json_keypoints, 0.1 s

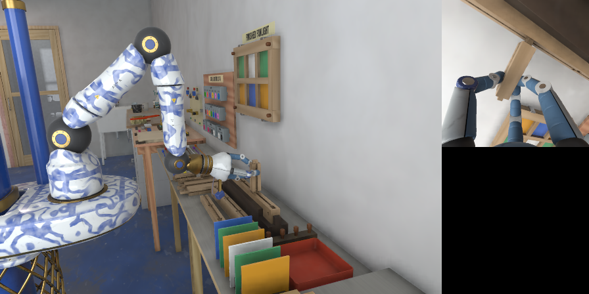R 585 -42 968, 97 7 -25, -6 100 3, 9, tips 0 -27 145, 6 3 146, -4 3 145. Base. Camera 231 -914 1263, 27 94 -22, 96 -29 -4
{"arm": {"points": [469.5, -50.8, 997.7, 586.4, -57.1, 967.5, 584.5, -27.7, 968.4], "thumb": [0.0, -27.2, 144.5], "index": [5.7, 2.8, 145.8], "middle": [-3.6, 2.8, 145.5]}, "base": [0.0, 0.0, 0.000]}

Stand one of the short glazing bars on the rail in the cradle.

{"arm": {"points": [470.1, -50.6, 994.6, 587.6, -66.5, 964.1, 584.5, -18.1, 965.6], "thumb": [0.0, 0.1, 131.1], "index": [-27.6, -15.8, 112.4], "middle": [28.9, -16.8, 112.0]}, "base": [0.0, -0.2, 0.000]}
